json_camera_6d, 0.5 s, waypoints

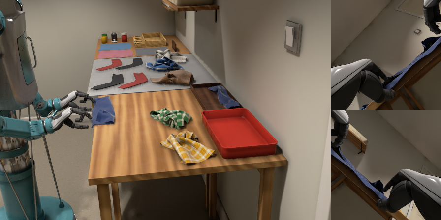R -328 50 1554, 90 32 30, 40 -88 -26, 15, tips 15 26 124, 16 68 125, 6 43 75. L -355 -26 1748, 90 34 26, -41 87 28, 16, tips 15 -25 125, 15 -68 126, 6 -44 74. Base. Camera 603, -3 -93 -37
{"right": {"position": [-0.328, 0.050, 1.554], "rotation": [-0.180, -0.357, 0.916, 0.399, -0.878, -0.264], "gripper": 0.015, "thumb": [0.015, 0.026, 0.124], "index": [0.016, 0.068, 0.125], "middle": [0.006, 0.043, 0.075]}, "left": {"position": [-0.355, -0.026, 1.748], "rotation": [0.133, 0.362, -0.923, -0.409, 0.868, 0.282], "gripper": 0.016, "thumb": [0.015, -0.025, 0.125], "index": [0.015, -0.068, 0.126], "middle": [0.006, -0.044, 0.074]}, "base": [0.000, 0.000, 0.000]}

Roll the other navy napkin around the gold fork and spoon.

{"right": {"position": [-0.310, 0.047, 1.556], "rotation": [-0.179, -0.349, 0.920, 0.398, -0.881, -0.257], "gripper": 0.015, "thumb": [0.015, 0.026, 0.124], "index": [0.015, 0.068, 0.125], "middle": [0.006, 0.043, 0.074]}, "left": {"position": [-0.338, -0.030, 1.751], "rotation": [0.133, 0.358, -0.924, -0.403, 0.871, 0.280], "gripper": 0.016, "thumb": [0.015, -0.025, 0.125], "index": [0.015, -0.068, 0.125], "middle": [0.006, -0.044, 0.074]}, "base": [0.000, 0.000, 0.000]}
